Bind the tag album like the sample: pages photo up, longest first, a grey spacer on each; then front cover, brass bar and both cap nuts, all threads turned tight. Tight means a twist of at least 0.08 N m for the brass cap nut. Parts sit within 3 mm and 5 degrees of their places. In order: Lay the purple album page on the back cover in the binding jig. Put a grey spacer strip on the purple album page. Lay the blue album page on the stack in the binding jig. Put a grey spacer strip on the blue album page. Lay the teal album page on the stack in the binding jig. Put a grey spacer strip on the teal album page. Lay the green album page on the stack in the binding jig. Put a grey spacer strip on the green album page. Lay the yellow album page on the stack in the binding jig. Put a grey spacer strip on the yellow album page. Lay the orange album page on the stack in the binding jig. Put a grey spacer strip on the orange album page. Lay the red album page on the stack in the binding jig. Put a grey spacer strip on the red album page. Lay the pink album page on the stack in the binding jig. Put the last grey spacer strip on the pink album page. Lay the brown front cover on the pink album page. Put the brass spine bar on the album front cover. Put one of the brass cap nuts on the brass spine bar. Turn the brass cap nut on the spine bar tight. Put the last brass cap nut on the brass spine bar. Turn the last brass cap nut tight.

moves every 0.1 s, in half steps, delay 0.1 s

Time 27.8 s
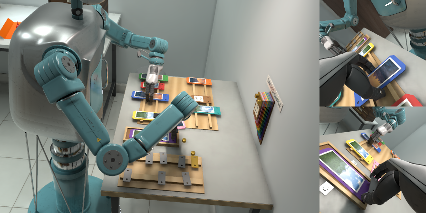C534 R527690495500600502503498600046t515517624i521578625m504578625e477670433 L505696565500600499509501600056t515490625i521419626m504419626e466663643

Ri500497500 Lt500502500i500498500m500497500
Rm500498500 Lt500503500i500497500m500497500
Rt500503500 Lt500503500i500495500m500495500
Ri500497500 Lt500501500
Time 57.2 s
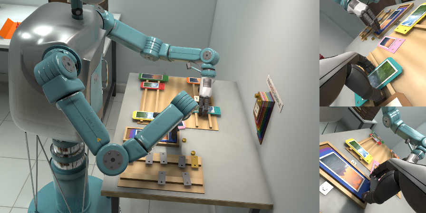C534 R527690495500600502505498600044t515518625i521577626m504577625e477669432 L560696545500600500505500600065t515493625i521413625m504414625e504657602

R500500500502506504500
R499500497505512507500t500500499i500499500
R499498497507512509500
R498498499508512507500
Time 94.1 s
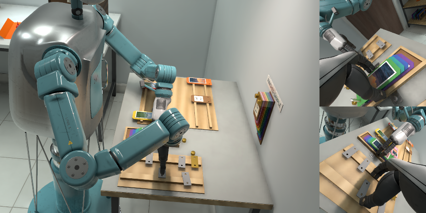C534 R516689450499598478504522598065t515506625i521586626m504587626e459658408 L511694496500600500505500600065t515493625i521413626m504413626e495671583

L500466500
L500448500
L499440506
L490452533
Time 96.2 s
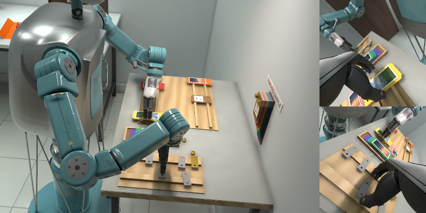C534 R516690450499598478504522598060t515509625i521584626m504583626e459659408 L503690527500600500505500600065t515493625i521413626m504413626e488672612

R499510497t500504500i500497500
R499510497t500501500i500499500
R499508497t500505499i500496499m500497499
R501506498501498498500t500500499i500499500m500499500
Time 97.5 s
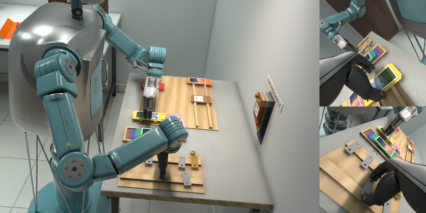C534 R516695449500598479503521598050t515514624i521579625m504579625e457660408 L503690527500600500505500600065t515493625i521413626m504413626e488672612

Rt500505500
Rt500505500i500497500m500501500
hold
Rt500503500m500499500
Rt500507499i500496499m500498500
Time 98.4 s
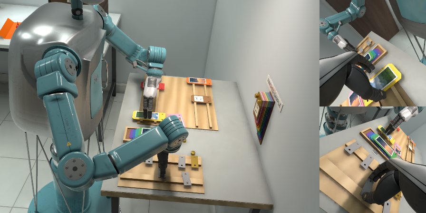C534 R516695449500598479504522598042t515518624i521574625m504576625e457660408 L503690527500600500505500600065t515493625i521413626m504413626e488672612

R500482500
R500482500
R500490500
hold
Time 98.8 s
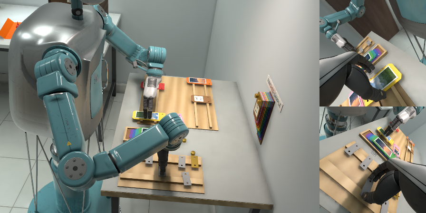C534 R516692449499598478504522598042t515518624i521574625m504576625e458659407 L503690527500600500505500600065t515493625i521413626m504413626e488672612

hold
R501490505503500499500
R504480514504500500500
R509476533507502500500
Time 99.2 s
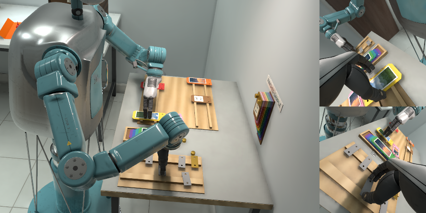C534 R516691450499598479504521598042t515518624i521574625m504576625e458659407 L503690527500600500505500600065t515493625i521413626m504413626e488672612

R513476554508502498500
R518474573510502499500
R523472588510502499500
R524472597510502499500
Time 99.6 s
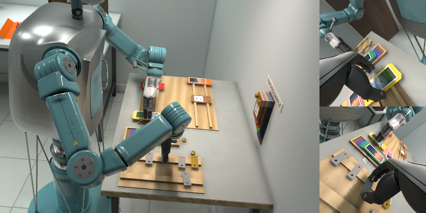C534 R519686461500599485505515599042t515518624i521574625m504576625e464660412 L503690527500600500505500600065t515493625i521413626m504413626e488672612

R523474599510502499500
R523484595510502499500
R524492590513502498500
R520498577513504498500
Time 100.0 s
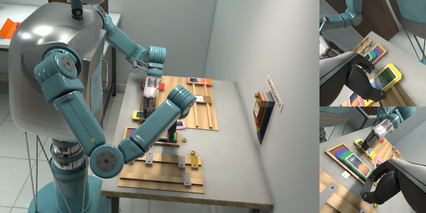C534 R524681482500600492507508599042t515518624i521574625m504576625e476663423 L503690527500600500505500600065t515493625i521413626m504413626e488672612

R514502559510504499500
R508508535508502498500
R504512516
R500510504
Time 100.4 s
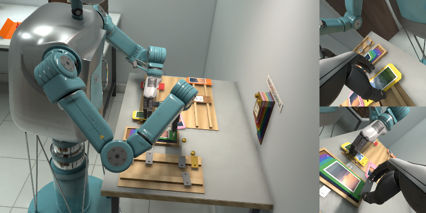C534 R528681495501600499509501600042t515518624i521574625m504576625e480666431 L503690527500600500505500600065t515493625i521413626m504413626e488672612

hold
hold
hold
R500502500
R502504501
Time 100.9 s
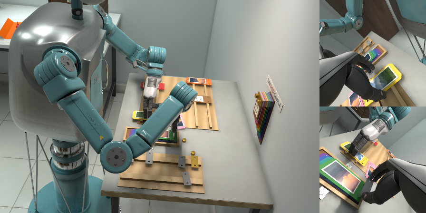C534 R528682496502600500509500600042t515518624i521574625m504576625e480667431 L503690527500600500505500600065t515493625i521413626m504413626e488672612

R502506501
R500506500
R500506500e494508506
R500506500
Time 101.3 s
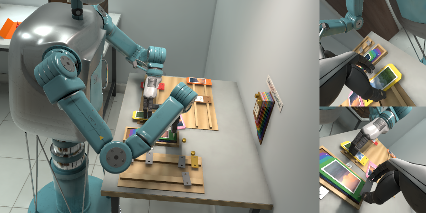C534 R528684496502600500509500600042t515518624i521574625m504576625e479667431 L503690527500600500505500600065t515493625i521413626m504413626e488672612

R500504500
hold
hold
R500504500
R500508500
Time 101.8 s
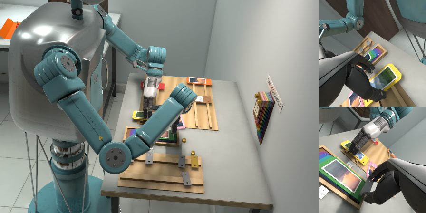C534 R528684496502600500509500600042t515518624i521574625m504576625e479668432 L503690527500600500505500600065t515493625i521413626m504413626e488672612

R500510500
R500512500
R501518498
R499526497
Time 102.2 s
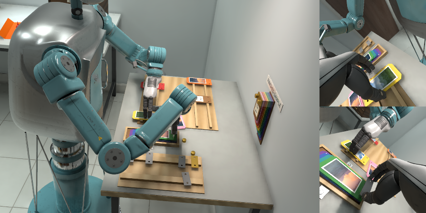C534 R528685496502600501509499600042t515518624i521573625m504576625e478668432 L503690527500600500505500600065t515493625i521413626m504413626e488672612

R499532497
R499538497
R499544497
R499548497
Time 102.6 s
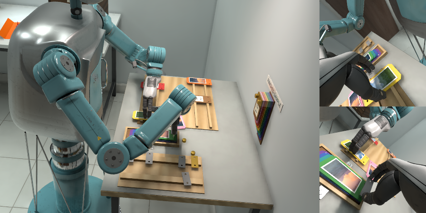C534 R528685496503600501509499600042t515517624i521573624m504575625e478668432 L502690527500600500505500600065t515493625i521413626m504413626e487672613

R504502500500500500500t501505500i500499501m500499500
Rt500502501i500502502m500501501
R504506500t500500501i500504501
Rt499499500m500501500
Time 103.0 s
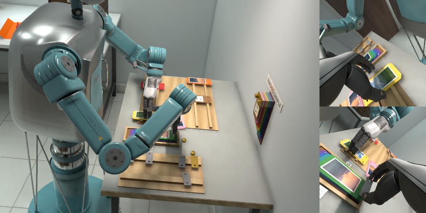C534 R529685496503600501509499600042t516517624i521573625m504576625e478668432 L503690527500600500505500600065t515493625i521413626m504413626e488672613

R500506500i500505500 L500500500
Ri500504500
R500502500
Rt500499501
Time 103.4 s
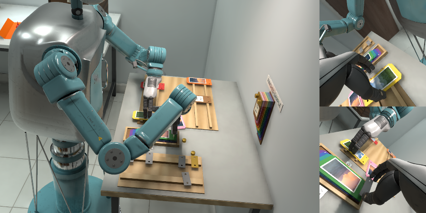C534 R528685496503600501509499600045t515517624i521577625m504576625e478668432 L503690527500600500505500600065t515493625i521413626m504413626e488672612

R500498500t500498501m500502500
R500496500t500492500i500506500m500507500
R500492500t500490500i500509500m500510500
R501486498499498502500t500492500
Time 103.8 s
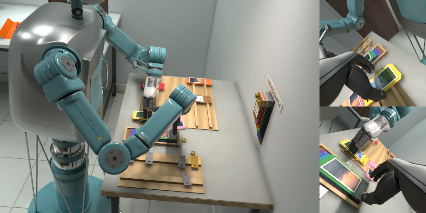C534 R528685496503600501509499600050t515514625i521579625m504579625e478668432 L503690527500600500505500600065t515493625i521413626m504413626e488672612

R500482496500496504500t500497500
R499482490500496504500i500501500
R496482479500496504500
R494486478
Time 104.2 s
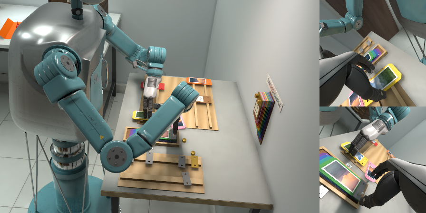C534 R528682495501600501507499600065t515507625i521587625m504587625e480666432 L503690527500600500505500600065t515493625i521413626m504413626e488672612

R497494489499498502500
hold
hold
R501502498
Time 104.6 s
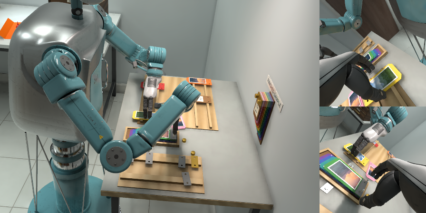C534 R527680492500600500505500600065t515507625i521587625m504587625e480665430 L503690527500600500505500600065t515493625i521413626m504413626e488672612

R503500483
R507500465500498500500
R510502443500496500500
R512504428500494500500
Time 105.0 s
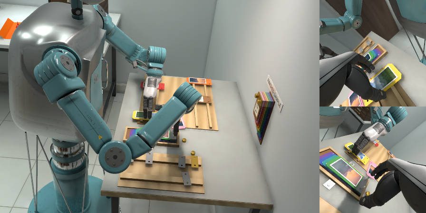C534 R528680488500600500505500600065t515507625i521587625m504587625e479664429 L503690527500600500505500600065t515493625i521413626m504413626e488672613

R514506416500494500500
R516512405500494500500
R516518401500494500500
R517520403500494500500
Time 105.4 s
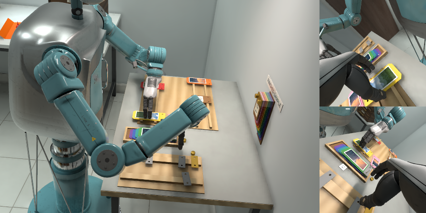C534 R531681471500600501500499600065t515507625i521587625m504587625e476661421 L503690527500600500505500600065t515493625i521413626m504413626e488672613

R517520408500494500500
R516518412500494500500
R514518425500494500500
R510516443498494499500
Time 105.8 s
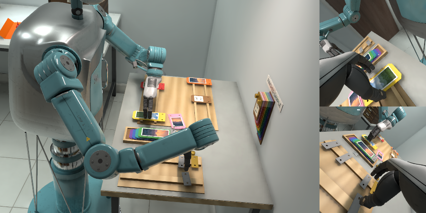C534 R535686451499600501496499600065t515507625i521587625m504587625e473658416 L503690527500600500505500600065t515493625i521413626m504413626e488672613

R505518468498494499500
R501518487
R502512497
hold
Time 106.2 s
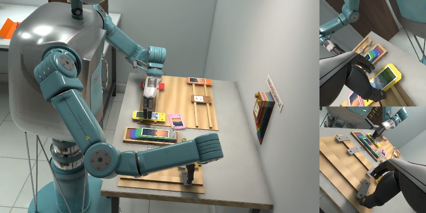C534 R536689442500600502492498600065t515507625i521587625m504587625e474656415 L503690527500600500505500600065t515493625i521413626m504413626e488672613

hold
hold
L500518500
L502534501
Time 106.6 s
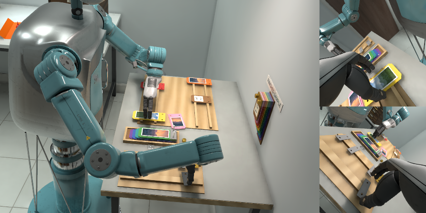C534 R536690442500600501492499600065t515507625i521587625m504587625e474656416 L503690527500600499505501600065t515493625i521413626m504413626e488672613

L502534501
L500522500
L498510499
L500504500
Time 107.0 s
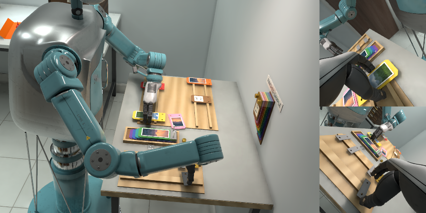C534 R536690442500600501492499600065t515507625i521587625m504587625e474656416 L503696527500600500505500600065t515493625i521413626m504413626e485674614

hold
Lt500495500i500504500m500505500
R498500499500498500500
Lt500495500i500504500m500505500
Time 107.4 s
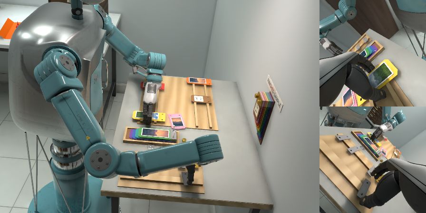C534 R536690442500600501492499600065t515507625i521587625m504587625e474656416 L503697527500600500505500600061t515491625i521415626m504416626e485674614

R500500500 Lt500496500i500504500m500504500
Lt500498500i500501500m500501500
Lt500497500i500501500
L501492498t500496500i500502500m500502500
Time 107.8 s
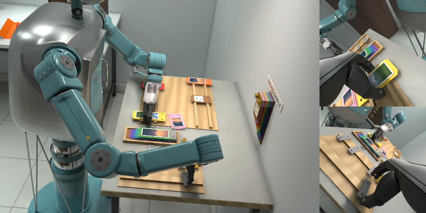C534 R536690442500600501491499600065t515507625i521587625m504587625e474656416 L503697527500600500505500600056t515489625i521418626m504419626e485674614

L501480498
L502468492
L506456478m500502499
L515452455
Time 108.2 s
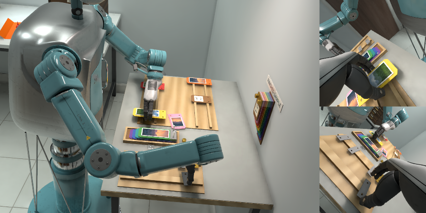C534 R536690442500600501491499600065t515507625i521587625m504587625e474656416 L503692526500600500505500600055t515489625i521419626m504419626e487673612

L524454428t500496499
L528464412
L529478406
L526492416
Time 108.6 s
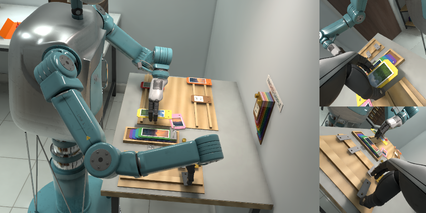C534 R536690442500600501491499600065t515507625i521587625m504587625e474656416 L508683510500600500505500600054t515488624i521419626m504419625e496669597

L522498431
L514506453
L508512475
L504512489
